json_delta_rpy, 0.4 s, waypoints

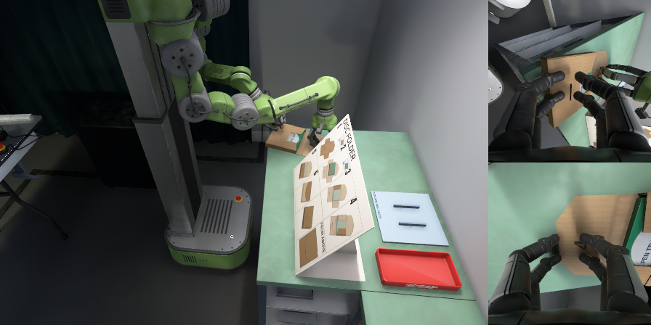R 535 -27 840, 7 -2 -100, -96 28 -7, 30, tips 18 -23 147, 18 23 148, -18 23 147, -18 -22 147. L 358 56 863, 65 -19 -74, 71 -21 67, 14, tips 18 15 147, 18 -15 147, -18 -15 147, -18 15 147. Base. Camera 370 -1000 1677, -11 70 -70, 99 12 -4

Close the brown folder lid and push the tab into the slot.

{"right": {"position": {"x": -4.2, "y": 1.5, "z": -4.0}, "rotation": {"roll": 1.1, "pitch": 3.8, "yaw": 0.1}, "grip": 0.21, "thumb": {"thumb_x": 0.0, "thumb_y": 3.2, "thumb_z": -1.5}, "index": {"index_x": 0.0, "index_y": 0.0, "index_z": -0.9}, "middle": {"middle_x": 0.0, "middle_y": -0.2, "middle_z": -0.8}, "ring": {"ring_x": 0.0, "ring_y": 1.7, "ring_z": -0.3}}, "left": {"position": {"x": 0.3, "y": 0.1, "z": -7.0}, "rotation": {"roll": 0.1, "pitch": 0.2, "yaw": 0.1}, "grip": 0.19, "thumb": {"thumb_x": 0.0, "thumb_y": -0.1, "thumb_z": 0.3}, "index": {"index_x": 0.0, "index_y": -10.7, "index_z": 2.5}, "middle": {"middle_x": 0.0, "middle_y": -11.0, "middle_z": 3.0}, "ring": {"ring_x": 0.0, "ring_y": 0.8, "ring_z": -0.1}}, "base": {"forward": 0.1, "left": 0.0, "turn_left": 0.1}}
